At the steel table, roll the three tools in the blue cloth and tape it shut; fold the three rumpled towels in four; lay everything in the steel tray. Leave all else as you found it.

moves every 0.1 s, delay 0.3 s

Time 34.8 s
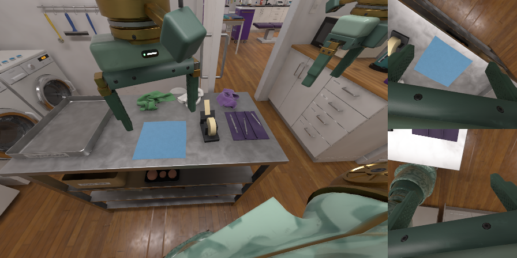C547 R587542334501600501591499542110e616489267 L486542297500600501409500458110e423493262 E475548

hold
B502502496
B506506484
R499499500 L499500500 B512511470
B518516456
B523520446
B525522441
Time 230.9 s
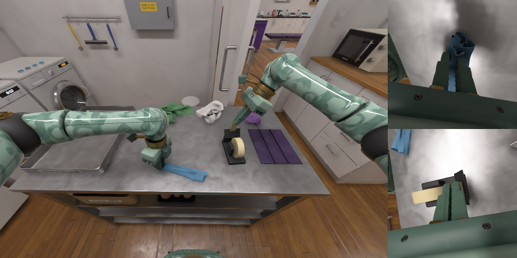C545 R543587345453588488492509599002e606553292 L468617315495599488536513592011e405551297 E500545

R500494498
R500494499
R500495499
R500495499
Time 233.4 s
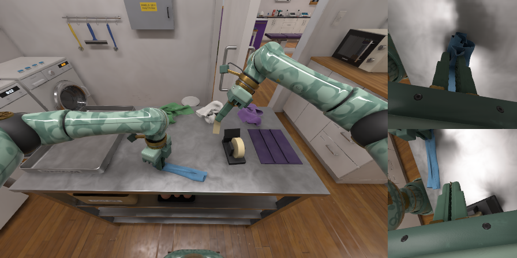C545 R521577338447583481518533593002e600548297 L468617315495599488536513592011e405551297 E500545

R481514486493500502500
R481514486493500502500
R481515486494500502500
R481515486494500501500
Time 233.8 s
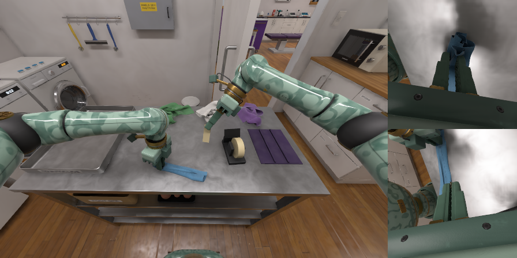C545 R512583333444579473520544588002e596551299 L468617315495599488536513592011e405551297 E500545

R481514486493500501500
R481515486493500502500
R481515486493500502500
R481514486493500502500
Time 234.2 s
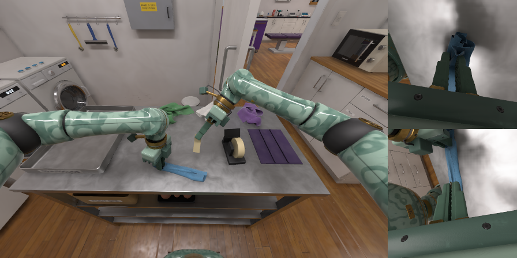C545 R503589327443574465519553583002e591556300 L468617315495599488536513592011e405551297 E500545

R481514487493500501500
R483512488494500501500
R486511490495500501500
R490508493497500501500
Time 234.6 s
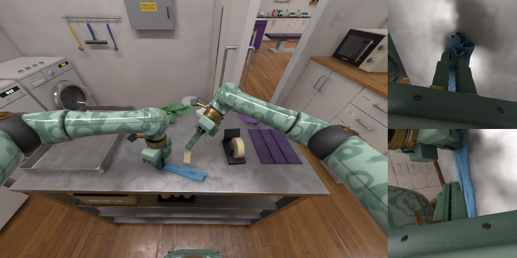C545 R495596321441568457517562576002e586562300 L468617315495599488536513592011e405551297 E500545

R494504495498501501500
hold
R500500499
hold
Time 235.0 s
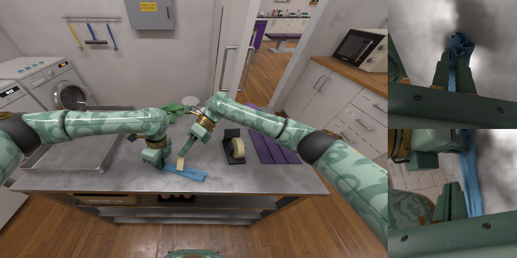C545 R489601317440565453516567572002e581567300 L468617315495599488536513592011e405551297 E500545

hold
R499500498502500500500
R499501496505499499500
R499503494508499498500
R499504493510500498500
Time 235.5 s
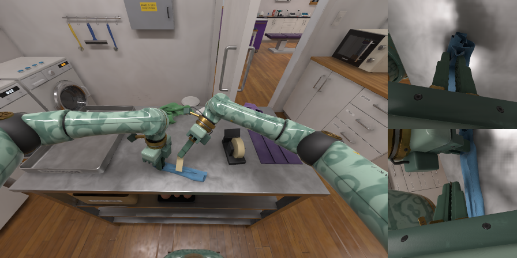C545 R489601316439564453516568572002e581567300 L468617315495599488536513592011e405551297 E500545

R499505492510500498500
R499505493509500498500
R499504495507500498500
R500504498505500499500
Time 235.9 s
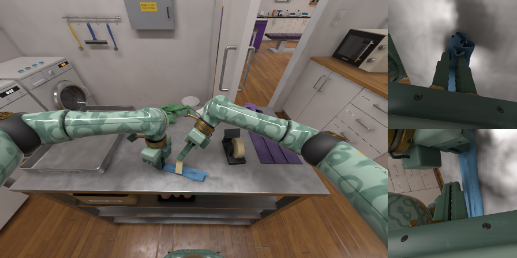C545 R488602314441571462518557580002e583567299 L468617315495599488536513592011e405551297 E500545

R500504500504500499500
R500504501
R500503501501500500500
R501502502501500500500
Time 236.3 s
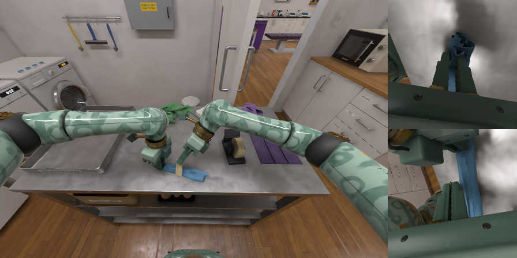C545 R488605312443576469519549585002e585567299 L468617315495599488536513592011e405551297 E500545

R501500503
R501499503
R500500502
R500500501
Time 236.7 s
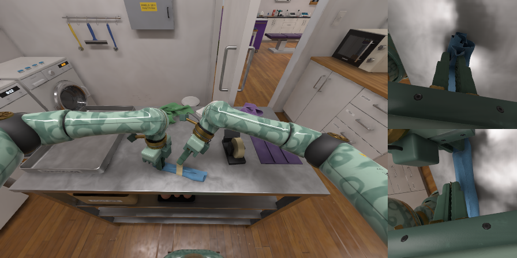C545 R488606313444577470519547586002e585568299 L468617315495599488536513592011e405551297 E500545

hold
hold
R500500501499500500500
R501501501497500500500
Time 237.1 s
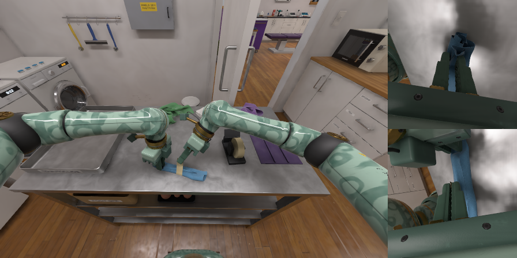C545 R488606314444577470519547586002e584568299 L468617315495599488536513592011e405551297 E500545

R501502501496500501500
R500502502495500502500
R500502503494501501500
R501502503495501501500
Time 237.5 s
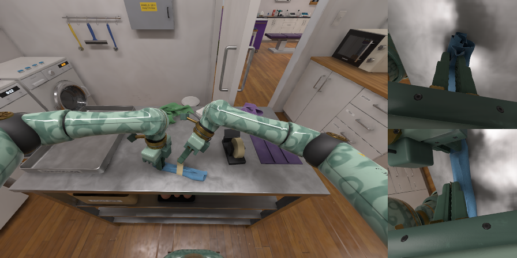C545 R489606315444576468519550585002e584568299 L468617315495599488536513592011e405551297 E500545

R501503502495500501500
R501503502494500501500
R500503502494500501500
R500503502495500502500
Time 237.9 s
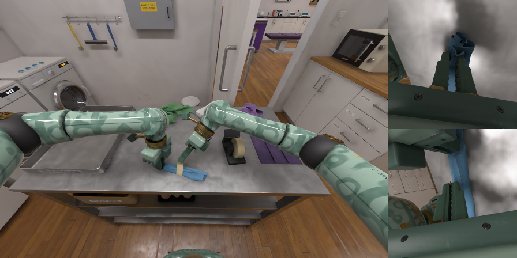C545 R489607316442572462518557580002e583569298 L468617315495599488536513592011e405551297 E500545

R501503502495500501500
R501503502495500501500
R500503503495500501500
R500503503495500501500
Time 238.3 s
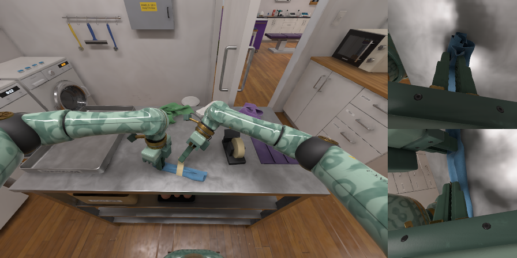C545 R489609317440567456517564575002e581571298 L468617315495599488536513592011e405551297 E500545

R500503502495500501500
R501503501496500501500
R501503501495501501500
R500503501495500501500
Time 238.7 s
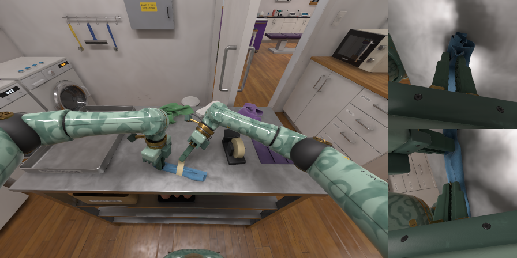C545 R489611318439563451516570570002e579572298 L468617315495599488536513592011e405551297 E500545

R500503501496500501500
R500502501497500501500
hold
hold
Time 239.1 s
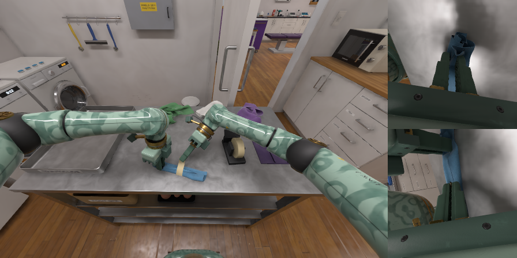C545 R489612318438558447515575564002e576573298 L468617315495599488536513592011e405551297 E500545

hold
R500499500500500500512
hold
R500500499
R500500499
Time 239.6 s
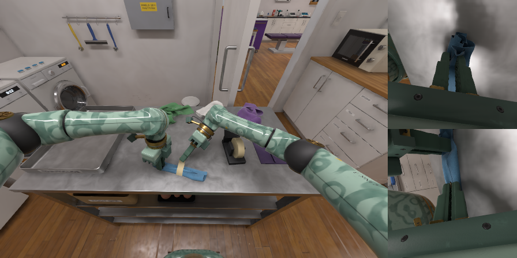C545 R490613319438556445514576563002e575574298 L468617315495599488536513592011e405551297 E500545

hold
hold
L500500499
L500499499
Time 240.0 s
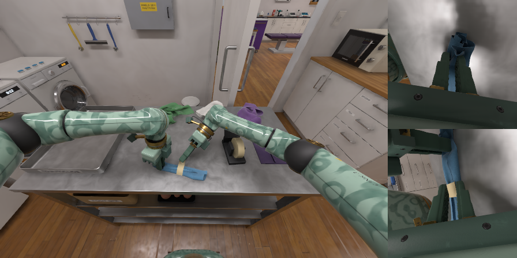C545 R490613319438556445514577563014e575574298 L468617315495599488536513592011e405551297 E500545

L500496500
L500494500
L500492500
L500491500
L501491500500499499500
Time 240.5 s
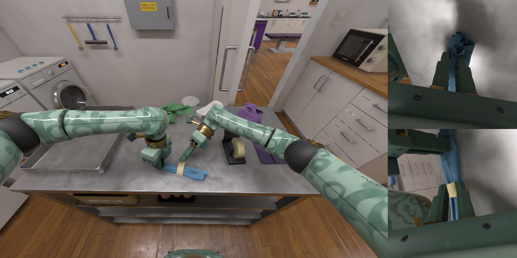C545 R490613319438556445514577563014e575574298 L468616315495599488536513592011e405550297 E500545

L503492499500499498503
L505493499501498495500
L506494499502496493494
L507496498502496492500
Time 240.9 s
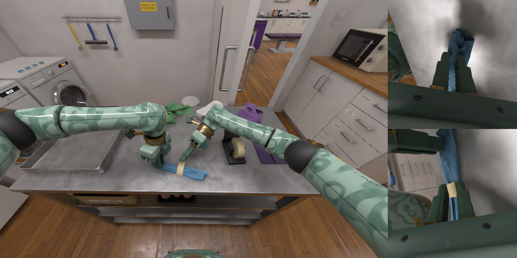C545 R490613319438556445514577563014e575574298 L468613315496599488536513593011e404548297 E500545

L509497498501496491500
L510496498501495490500
L509496498502495490495
L509496498502495490500
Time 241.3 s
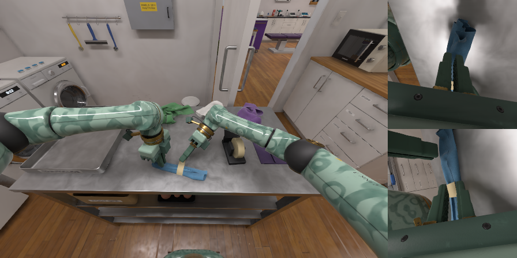C545 R490613319438556445514577563014e575574298 L471611315507599490532507595005e401549295 E500545

L509496499502495490500
L510497498502496490500
L512498497501496490500
L513500497501497489500
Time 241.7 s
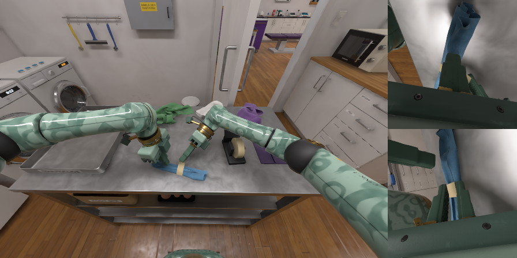C545 R490613319438556445514577563014e575574298 L475609314523597494525500597000e397552292 E500545

L514502496501497489500
L515502496502498489500
L515502496502498489500
L513501496501498490500
